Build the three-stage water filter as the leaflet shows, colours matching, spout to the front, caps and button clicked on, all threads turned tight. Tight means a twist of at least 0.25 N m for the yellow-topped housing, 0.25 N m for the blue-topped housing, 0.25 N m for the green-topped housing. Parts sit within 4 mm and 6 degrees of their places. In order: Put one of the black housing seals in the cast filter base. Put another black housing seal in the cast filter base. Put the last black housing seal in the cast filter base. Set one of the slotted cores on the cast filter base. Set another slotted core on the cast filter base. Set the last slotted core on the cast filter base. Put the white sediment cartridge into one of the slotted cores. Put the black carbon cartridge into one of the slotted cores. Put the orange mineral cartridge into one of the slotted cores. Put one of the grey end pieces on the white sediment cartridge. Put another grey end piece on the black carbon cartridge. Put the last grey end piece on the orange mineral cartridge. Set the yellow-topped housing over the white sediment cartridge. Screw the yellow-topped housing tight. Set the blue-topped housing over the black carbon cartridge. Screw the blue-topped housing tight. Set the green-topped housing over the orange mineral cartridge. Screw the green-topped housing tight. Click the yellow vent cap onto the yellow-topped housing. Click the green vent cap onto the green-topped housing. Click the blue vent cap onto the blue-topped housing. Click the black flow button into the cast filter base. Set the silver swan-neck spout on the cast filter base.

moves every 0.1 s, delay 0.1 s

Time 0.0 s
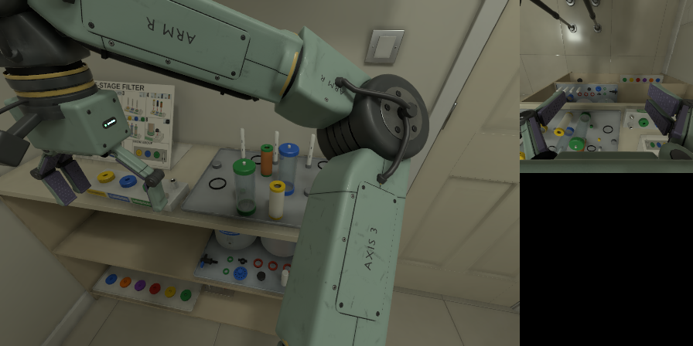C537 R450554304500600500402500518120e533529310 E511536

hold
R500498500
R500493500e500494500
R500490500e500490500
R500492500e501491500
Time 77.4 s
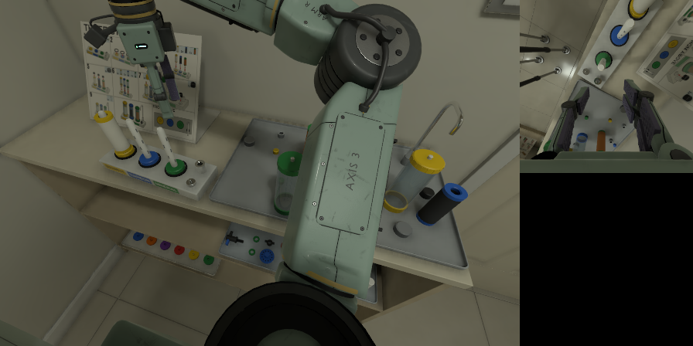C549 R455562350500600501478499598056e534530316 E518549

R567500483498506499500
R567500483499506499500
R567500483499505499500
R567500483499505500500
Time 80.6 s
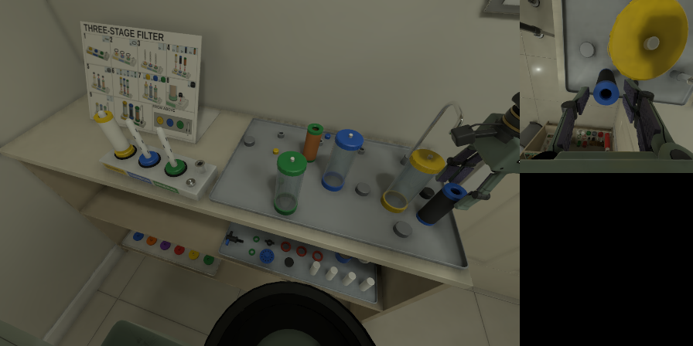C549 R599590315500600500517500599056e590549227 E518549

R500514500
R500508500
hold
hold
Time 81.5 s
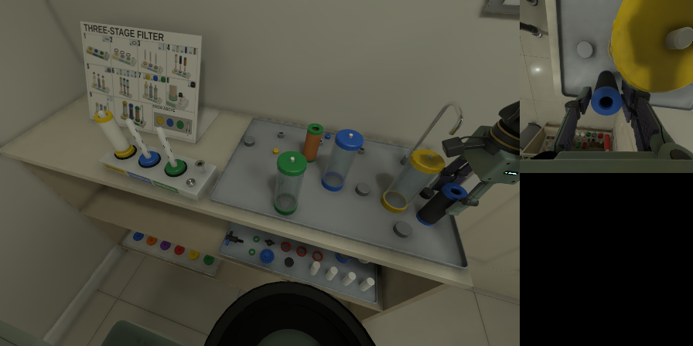C549 R599594314500600500517500599045e591552226 E518549

hold
hold
hold
hold
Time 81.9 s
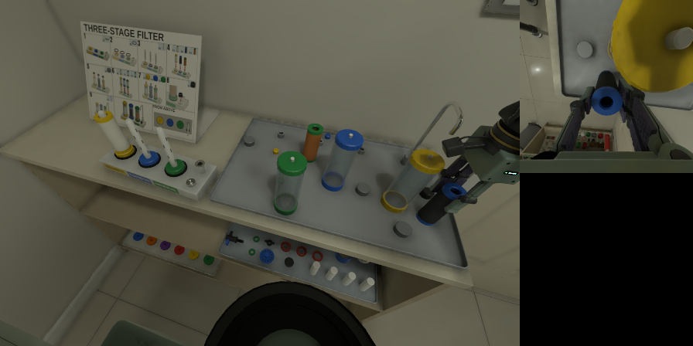C549 R599594314500600500517500599038e591552226 E518549

hold
R500487500
R500472500
R498453499
R495444497
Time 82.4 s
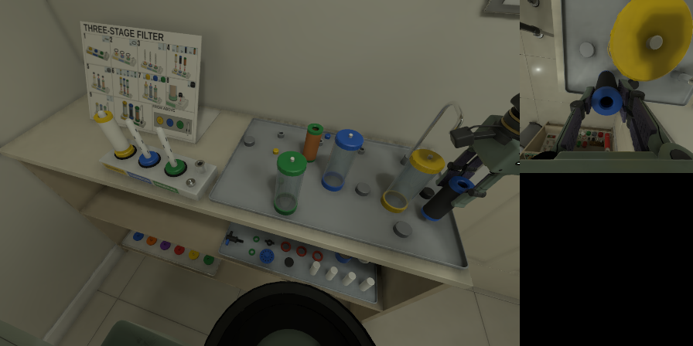C549 R599587314500600500517500599038e590549227 E518549

R489443493
R481450489501500500500e492482498
R468465482502500500500
R455477476502500501500
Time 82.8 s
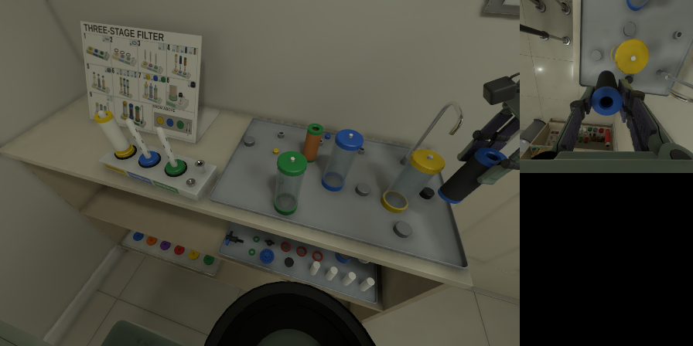C549 R593565311501600502517498599038e587540228 E518549

R445487474502500501500e494501478
R438490476
R434492481500499502500e497499492
R432492485e500497503
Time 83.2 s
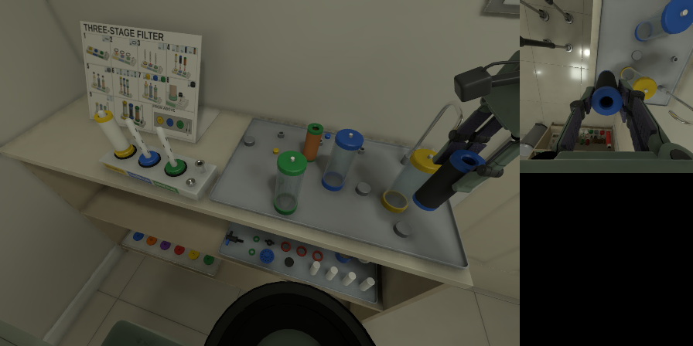C549 R570559301501600505517495598038e583538219 E518549

R433493492499500503500e507501520
R432493498498500502500e509498536
R432493506497500501500e510496557
R433493512496499499500e502486566
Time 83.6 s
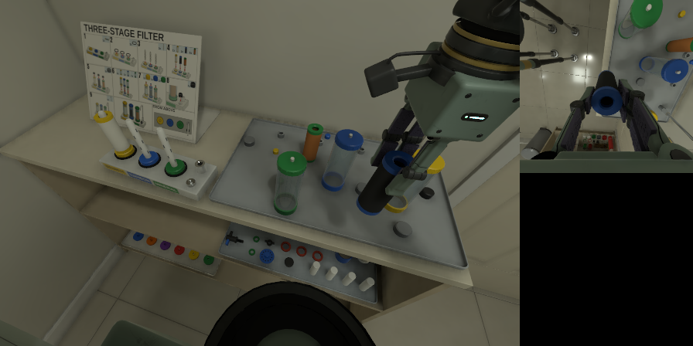C549 R543556298500600503516497599038e585537225 E518549

R434493516e493479565
R432492519e481469556
R434492522e475468552
R437493526e474480564
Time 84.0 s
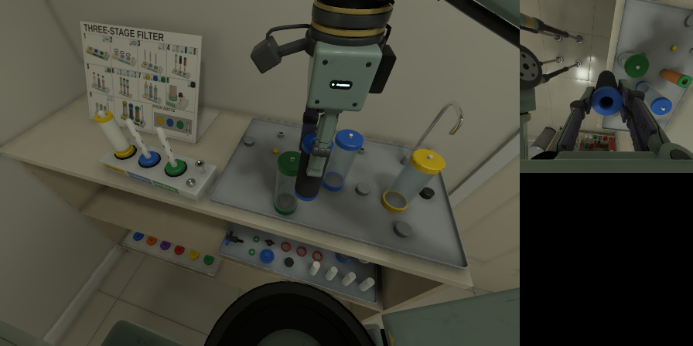C549 R516553305501600500515500599038e582528250 E518549

R438493529e473496581
R438493532e466504587
R438492534500499501500e457505582
R439493535e451498564
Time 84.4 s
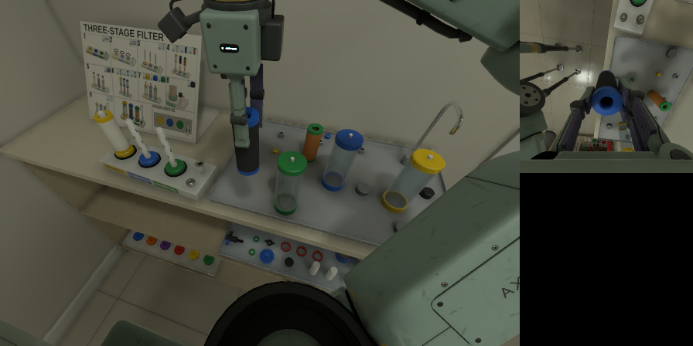C549 R491550316501600500515500599038e570523279 E518549

R440493536e447495552
R440493537e444498546
R441493537e442502543
R442494536e441504536
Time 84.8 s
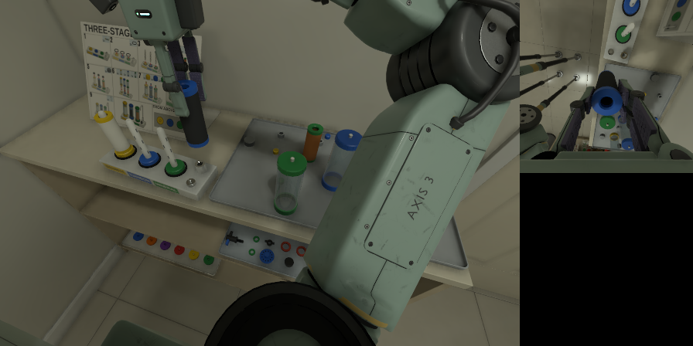C549 R470547329501600499514501599038e548522303 E518549

R441494537502499502500e439504530
R439496536502499503500e438504523
R440498534502500503500e440504516
R442501531502500503500
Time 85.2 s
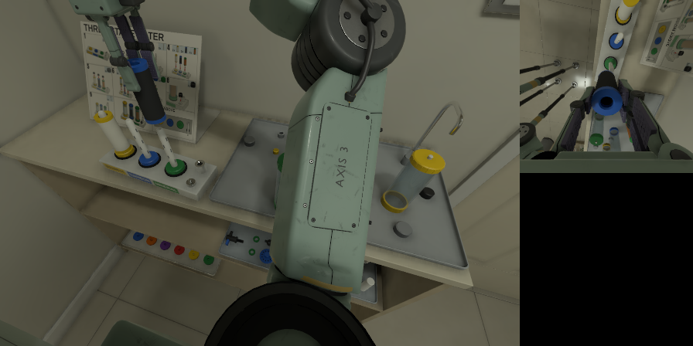C549 R444544345499600499513501599038e523524315 E518549

R452505525502500501500
R463510519502500499500
R476515513501500498500
R487518507500500498500
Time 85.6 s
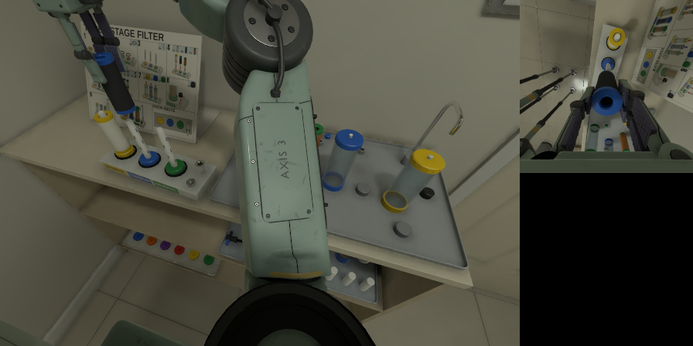C549 R426546353499600500513500599038e501525319 E518549

R495513504
hold
hold
hold
R500506500
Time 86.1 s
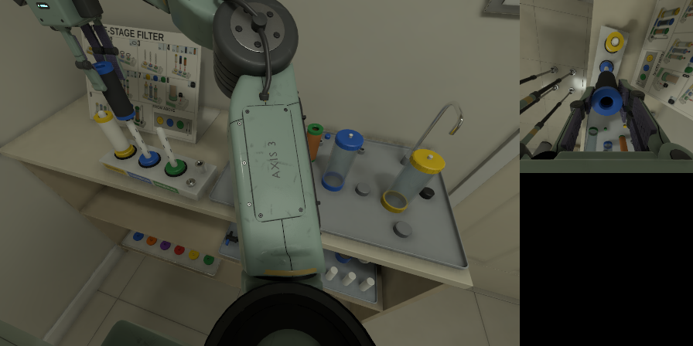C549 R424550355500600500513500599038e497528320 E518549

R499513499
R499518499
R500521500
R501528500
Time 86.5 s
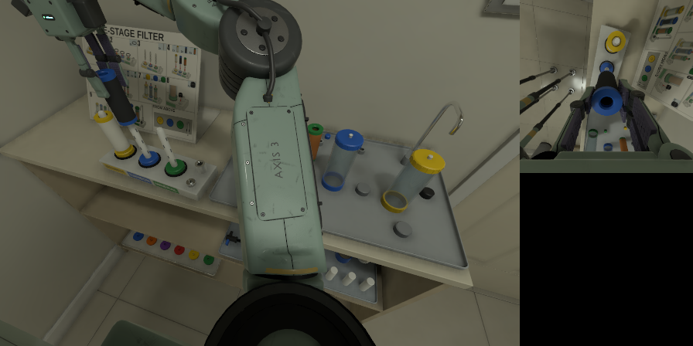C549 R423555355500600500513500599038e499529321 E518549

R501537500
R501542500
R500542501
R500535500
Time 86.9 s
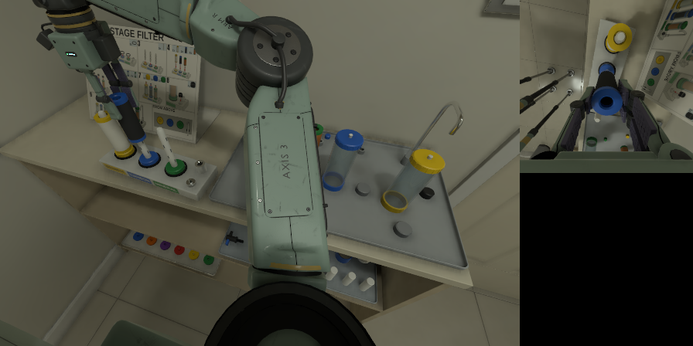C549 R424569355500600500513500599038e504535325 E518549

R500528500
R501522500
R501515500
R500508500
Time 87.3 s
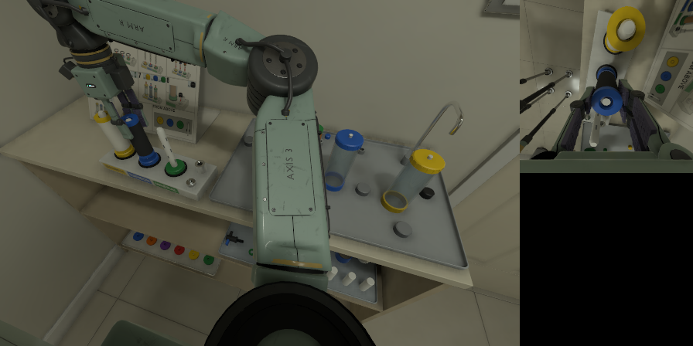C549 R424580355500600500513500599038e507540327 E518549

R500503500
hold
hold
R500501500500500500514
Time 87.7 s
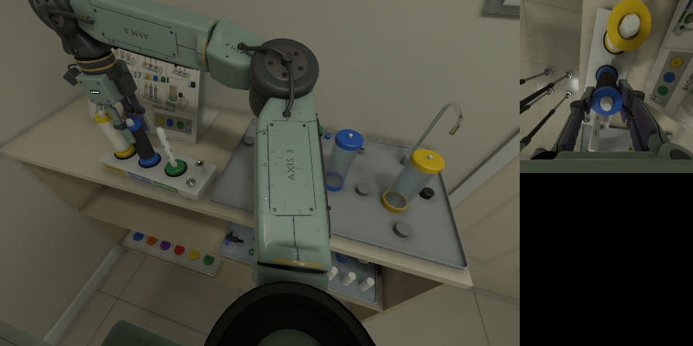C549 R424583355500600500513500599038e508541328 E518549

hold
hold
hold
hold
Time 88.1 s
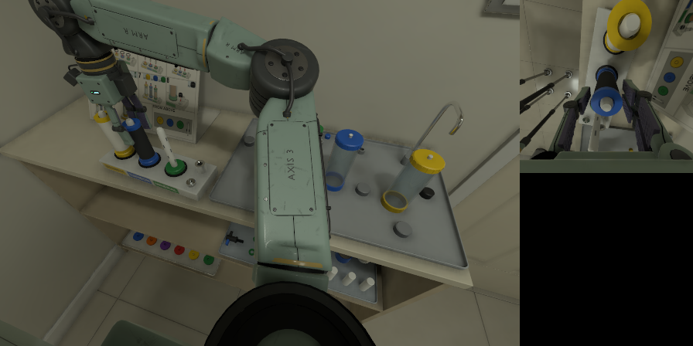C549 R424584355500600500513500599053e508541327 E518549

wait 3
R500486500
R502471500
R508460500
R517460502500500500504
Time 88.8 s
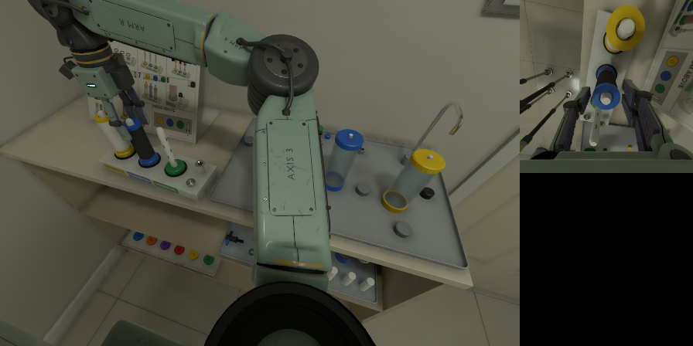C549 R424578355500600500513500599053e507539326 E518549

R533471504
R550484505
R563496505
R568502506499499500500
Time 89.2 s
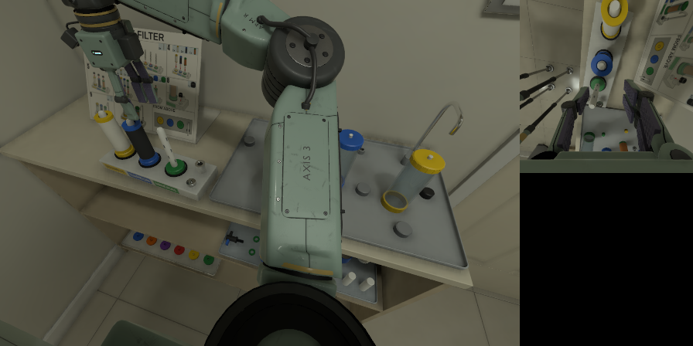C549 R437566356500600501513500599057e516534323 E518549

R571506506
R572508507
R572510507
R572510507
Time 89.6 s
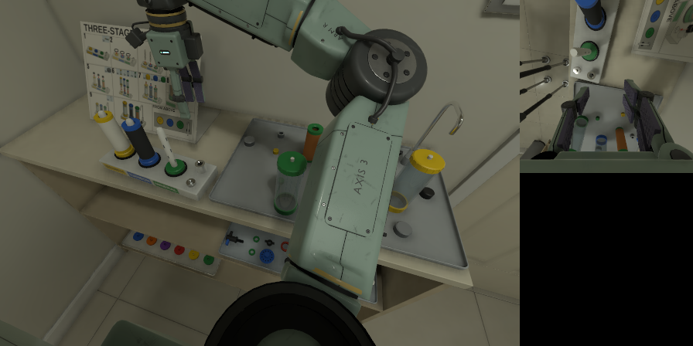C549 R464568358500600500512500599057e540536318 E518549

R571510506500499499500
R569510506
R569510506e538506470
R569510506e534502467
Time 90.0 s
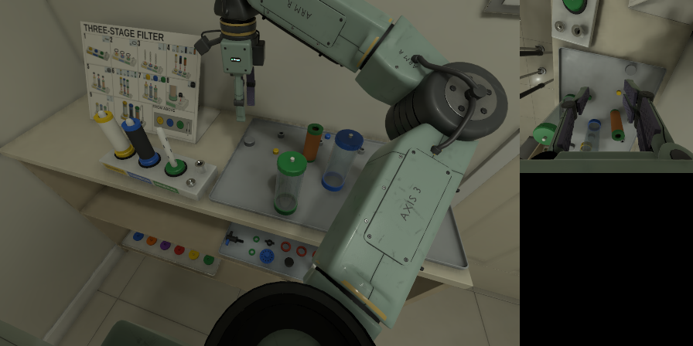C549 R494572361500600501511499599057e560542308 E518549

R570509506e531505469
R569510506499499500500e527510473
R559510505e520501474
R548511504e514497477
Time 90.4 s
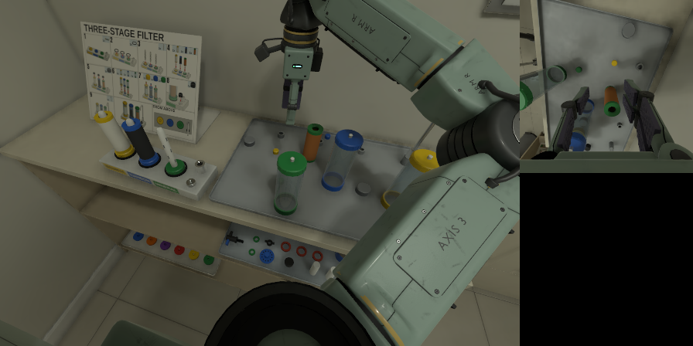C549 R522576364499600500511500599057e573545296 E518549

R530514503
R515517501
R504513501
R501504500501500499500
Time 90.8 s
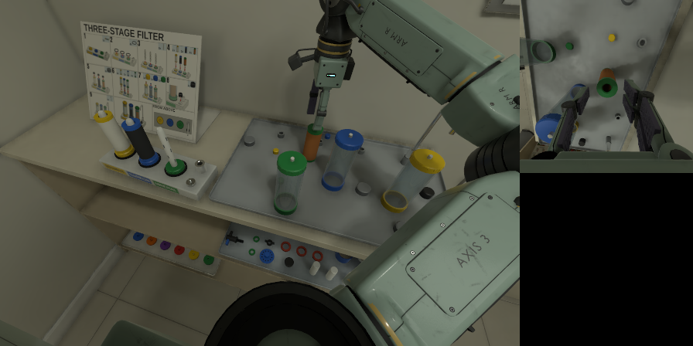C549 R536581365499600499510501599057e578546289 E518549

hold
hold
R500509500
R500518500
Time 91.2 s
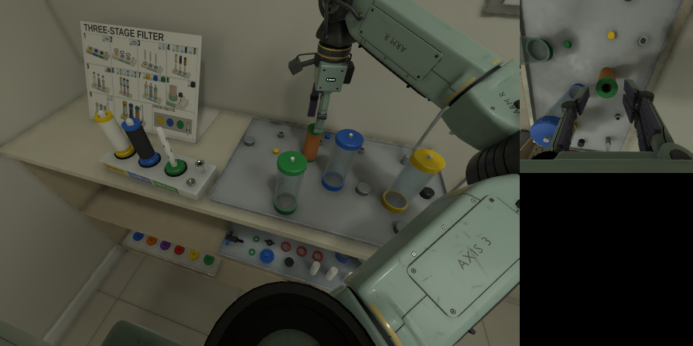C549 R536582365500600500510500599057e578546289 E518549

R500524500
R500523500
R500519500
R500514500
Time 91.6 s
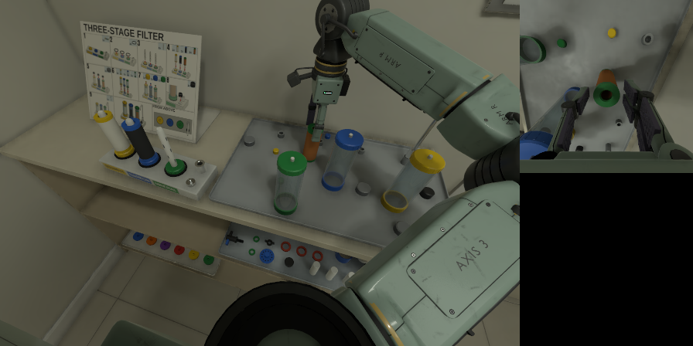C549 R536590365500600500510500599057e580550289 E518549

R500507500
hold
R500500500
R500500500500500500474
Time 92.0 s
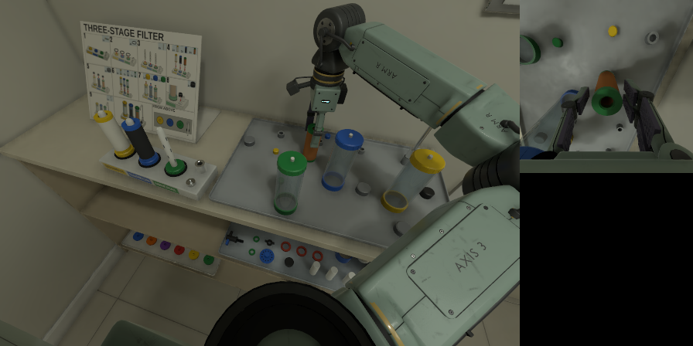C549 R536594365500600500511500599057e581552288 E518549

hold
hold
hold
hold
